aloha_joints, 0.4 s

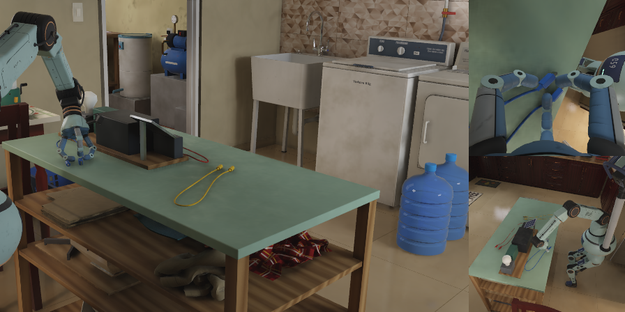R joints -38 54 74 -24 82 -138, 394 232 16, -23 -60 -77, -95 -4 32, 30, tips 0 -23 132, 20 11 133, -20 12 133. Torso joints 255. Base. Camera -537 -1358 565, 69 67 -28, 70 -71 3
[-0.663, 0.940, 1.297, -0.415, 1.437, -2.403, 0.21, 0.000, -0.023, 0.132, 0.020, 0.011, 0.133, -0.020, 0.012, 0.133, 0.255, 0.000, 0.000, 0.000]

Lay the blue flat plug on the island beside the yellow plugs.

[-0.656, 0.941, 1.321, -0.425, 1.426, -2.400, 0.21, 0.000, -0.023, 0.133, 0.020, 0.012, 0.133, -0.020, 0.012, 0.133, 0.255, 0.000, 0.000, 0.000]
